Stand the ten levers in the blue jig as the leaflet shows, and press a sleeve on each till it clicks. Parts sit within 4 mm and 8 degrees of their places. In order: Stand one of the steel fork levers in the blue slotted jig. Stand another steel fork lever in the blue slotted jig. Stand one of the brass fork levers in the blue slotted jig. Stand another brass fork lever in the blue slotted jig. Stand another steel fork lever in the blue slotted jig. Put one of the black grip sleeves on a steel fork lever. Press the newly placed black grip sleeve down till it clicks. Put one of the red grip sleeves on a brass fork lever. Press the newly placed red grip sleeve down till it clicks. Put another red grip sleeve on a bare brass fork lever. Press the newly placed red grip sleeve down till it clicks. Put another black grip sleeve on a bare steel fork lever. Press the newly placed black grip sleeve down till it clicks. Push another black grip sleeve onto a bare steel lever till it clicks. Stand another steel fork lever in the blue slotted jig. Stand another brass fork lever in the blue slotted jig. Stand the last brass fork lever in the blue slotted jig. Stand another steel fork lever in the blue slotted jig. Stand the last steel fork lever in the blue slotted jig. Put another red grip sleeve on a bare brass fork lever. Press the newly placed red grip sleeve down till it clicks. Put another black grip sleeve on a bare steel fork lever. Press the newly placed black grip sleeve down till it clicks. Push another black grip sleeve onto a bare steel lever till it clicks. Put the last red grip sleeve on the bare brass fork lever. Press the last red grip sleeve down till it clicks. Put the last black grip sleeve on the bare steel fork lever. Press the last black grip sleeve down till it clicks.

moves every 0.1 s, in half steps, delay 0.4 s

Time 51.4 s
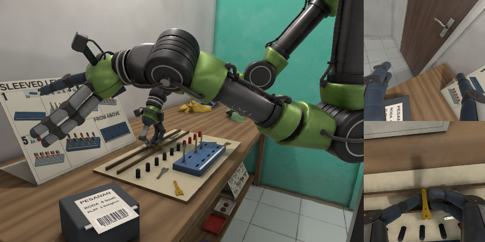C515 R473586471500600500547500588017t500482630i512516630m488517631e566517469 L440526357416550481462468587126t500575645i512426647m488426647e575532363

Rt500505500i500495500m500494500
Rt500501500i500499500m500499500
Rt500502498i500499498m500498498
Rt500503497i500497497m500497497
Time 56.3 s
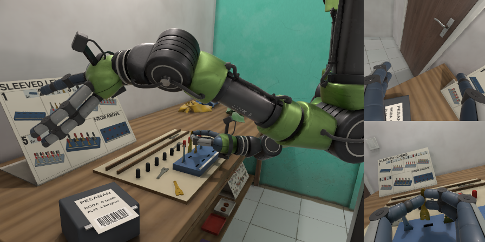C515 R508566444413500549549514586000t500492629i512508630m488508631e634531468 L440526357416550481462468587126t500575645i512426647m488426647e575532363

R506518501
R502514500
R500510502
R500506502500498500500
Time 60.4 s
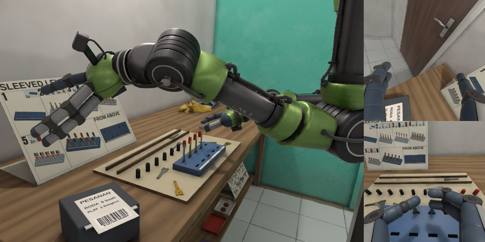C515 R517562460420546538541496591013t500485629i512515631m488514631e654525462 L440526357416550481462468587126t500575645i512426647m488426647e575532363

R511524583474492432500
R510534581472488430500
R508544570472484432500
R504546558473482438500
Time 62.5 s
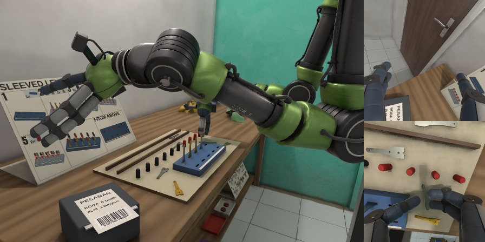C515 R522582490500600500524500597013t500485629i512515631m488514631e602531467 L440526357416550481462468587126t500575645i512426647m488426647e575532363

R502506500
hold
hold
Rt500503501i500496500m500495500
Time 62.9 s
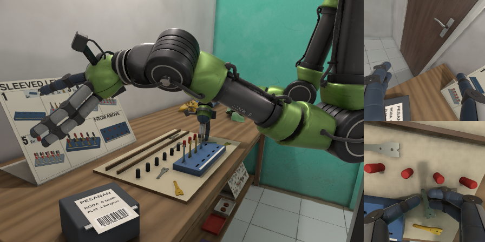C515 R522588490500600500524500597013t500485629i512515631m488514631e603531467 L440526357416550481462468587126t500575645i512426647m488426647e575532363

Rt500504501i500495500
Rt500504501i500495500m500494500
Rt500505500i500495500m500494500
Rt500505500i500495500m500494500
Rt500505500i500495500m500499499
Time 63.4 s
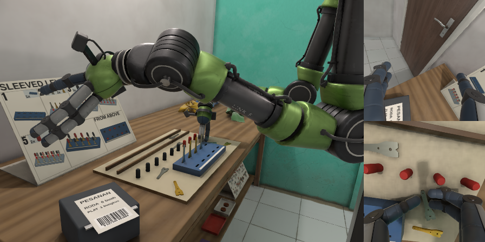C515 R522588490500600500524500597012t500485629i512514631m488514631e603531467 L440526357416550481462468587126t500575645i512426647m488426647e575532363

Rt500505500
Rt500501499i500499499m500496498
Rt500503497i500497497m500495498
Rt500505496i500496496m500494497
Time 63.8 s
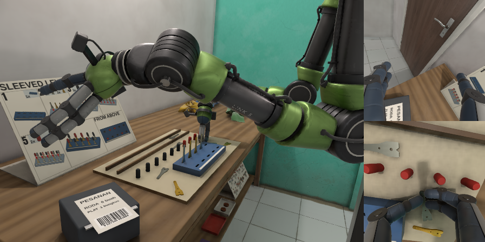C515 R522588490500600500524500597001t500490630i512508631m488508632e603531467 L440526357416550481462468587126t500575645i512426647m488426647e575532363

Ri500496497
R502494498
R502488498m500495498
R502478500
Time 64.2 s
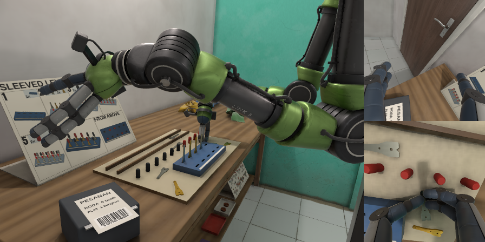C515 R522588490500600500524500597000t500491629i512507631m488507631e603531467 L440526357416550481462468587126t500575645i512426647m488426647e575532363

R502472500
R502466500
R502462498
R502462500
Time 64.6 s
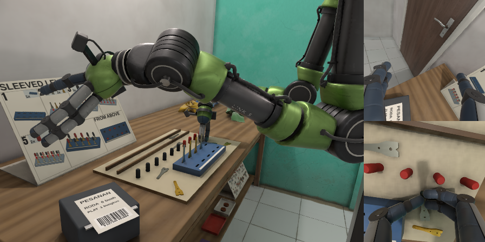C515 R523588490500600500524500597000t500490629i512507631m488507631e603531467 L440526357416550481462468587126t500575645i512426647m488426647e575532363

R500468500
R500478500500498500500
hold
hold
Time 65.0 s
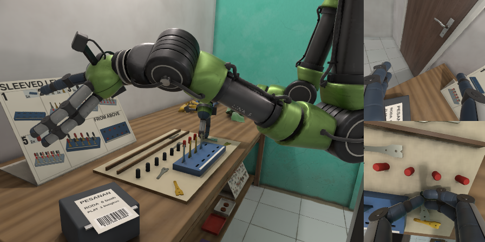C515 R523583490500600500524500597000t500490629i512507630m488507631e603531467 L440526357416550481462468587126t500575645i512426647m488426647e575532363

hold
hold
R504486499500500510500
R504472501500500522500
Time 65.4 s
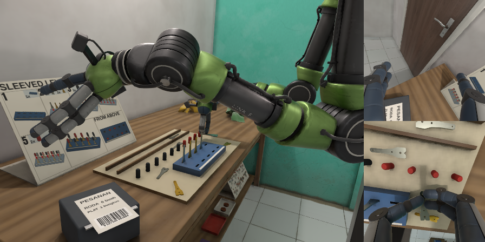C515 R522579490500600500523500597000t500490629i512507630m488506631e602531467 L440526357416550481462468587126t500575645i512426647m488426647e575532363

R502460500497498540500
R500454502494496554500
R495448503493496570500
R491446506494498580500
R487446506495502586500
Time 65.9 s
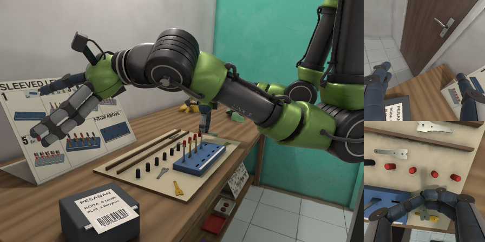C515 R522577490495600500523501597000t500490629i512507630m488506631e604532466 L440526357416550481462468587126t500575645i512426647m488426647e575532363

R485448503496506589500
R484450501498512589500
R484450499498516587500
R483452495501520584500
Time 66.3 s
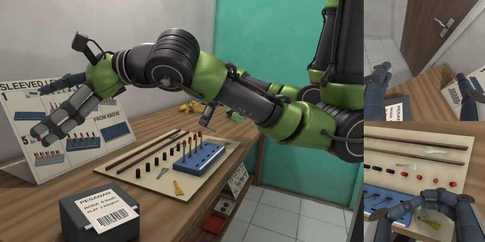C515 R521569491461592496518512598000t500490629i512506630m488506631e615533460 L440526357416550481462468587126t500575645i512426647m488426647e575532363

R486456489505520576500
R491466482505520564500
R496476475505520552500
R506488467504520543500
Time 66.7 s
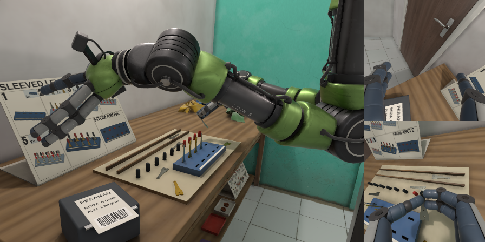C515 R517560491421562497514522596000t500490629i512506630m488506631e626532451 L440526357416550481462468587126t500575645i512426647m488426647e575532363

R513496460505522538500
R527510450508526534500
R539520444511532530500
R551532444514534523500
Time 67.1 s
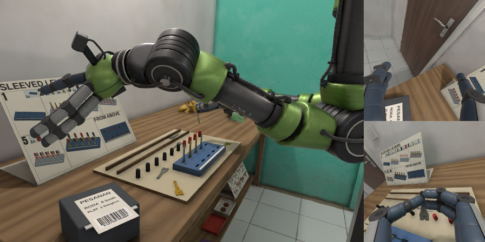C515 R514553489404528508515526595000t500490629i512506630m488506631e633530444 L440526357416550481462468587126t500575645i512426647m488426647e574532363

R554540449518532513500t500506496m500497499
R546542462518524503500
R531540475515516497500
R515536486511512494500
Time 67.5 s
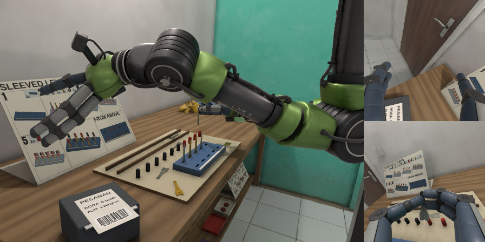C515 R517553482403507523524526594000t500491629i512506630m488506631e644527442 L440526357416550481462468587126t500575645i512426647m488426647e574532363

R505532493509508496500
R500528498505504495500
R498524502
R498516500501502496500
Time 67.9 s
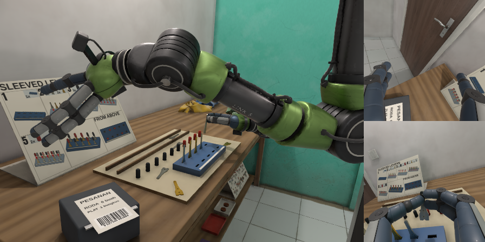C515 R524559475407500538537519591000t500491629i512507630m488506632e655524447 L440526357416550481462468587126t500575645i512426647m488426647e574532363

R500508500
hold
hold
hold
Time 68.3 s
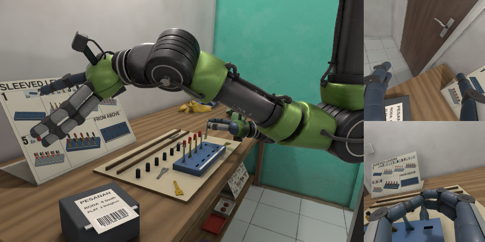C515 R524564474409501541540515590000t500491629i512507630m488506632e655524449 L440526357416550481462468587126t500575645i512426647m488426647e574532363

R504506499500502498500
R505514497501504496500
R505518497
R502516498
